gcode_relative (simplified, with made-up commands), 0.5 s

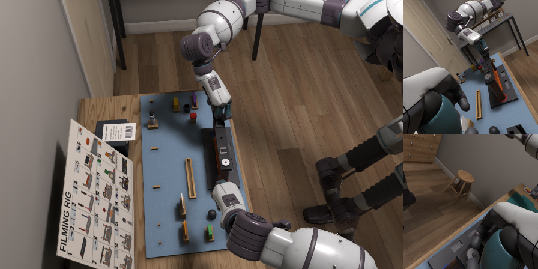R 644 -106 133, 0 -1 -100, -37 93 -1, 9, tips 23 37 133, 26 77 135, 9 56 79. L 688 287 189, 5 -20 -98, -21 96 -21, 18, tips 24 -31 133, 26 -85 135, 9 -54 93. Base. Camera 828 760 1167, -9 -60 -79, -99 13 1

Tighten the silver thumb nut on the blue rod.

T1 G91 G1 X-0.4 Y-0.1 Z-0.3 A0.2 B0.1 C-12.5 S0.0
T2 G91 G1 X0.0 Y0.0 Z0.0 A0.0 B0.0 C0.0 S18.7
